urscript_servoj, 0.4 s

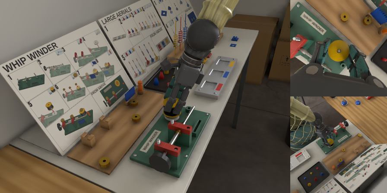R joints 128 6 31 106 102 25 63, 765 22 79, 32 12 -94, 34 -94 0, 54. Torso joints 575. Camera 557 653 537, 36 -75 -55, -91 -40 -5
servoj([2.2345, 0.1082, 0.5453, 1.8506, 1.7846, 0.4415, 1.0970])
rq_move(131)
set_torso([0.575])

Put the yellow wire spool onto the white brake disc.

servoj([2.2232, 0.0955, 0.5311, 1.8465, 1.7664, 0.4198, 1.1152])
rq_move(153)
